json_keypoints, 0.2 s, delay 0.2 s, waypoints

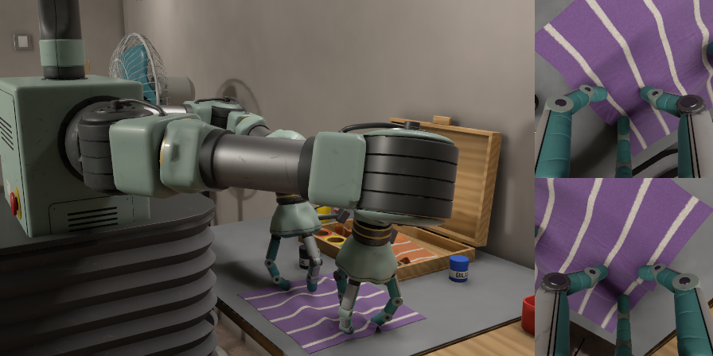R 397 -260 17, 2 20 -98, -4 -98 -20, 45, tips 0 -32 146, 26 15 145, -26 15 145. L 401 -90 18, 0 -22 -98, -4 -98 22, 48, tips 0 33 147, 28 -17 146, -26 -15 146. Base. Camera -166 -958 451, 48 85 -22, 87 -50 -1
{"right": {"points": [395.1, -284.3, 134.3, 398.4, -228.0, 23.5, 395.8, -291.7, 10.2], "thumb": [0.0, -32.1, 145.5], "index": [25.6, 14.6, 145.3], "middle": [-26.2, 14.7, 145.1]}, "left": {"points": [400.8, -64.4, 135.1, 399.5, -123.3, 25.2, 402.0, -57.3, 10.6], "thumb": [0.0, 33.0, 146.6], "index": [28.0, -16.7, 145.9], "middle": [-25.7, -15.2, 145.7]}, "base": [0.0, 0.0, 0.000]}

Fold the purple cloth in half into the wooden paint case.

{"right": {"points": [395.0, -283.5, 129.3, 396.8, -239.3, 16.0, 395.3, -277.7, 7.8], "thumb": [0.0, -22.1, 142.5], "index": [11.6, 6.6, 140.3], "middle": [-11.2, 6.7, 140.1]}, "left": {"points": [400.7, -63.9, 128.8, 399.2, -116.7, 17.5, 401.2, -62.4, 5.6], "thumb": [0.0, 25.0, 144.6], "index": [19.0, -10.6, 143.9], "middle": [-17.7, -10.2, 143.7]}, "base": [0.2, -0.1, 0.000]}
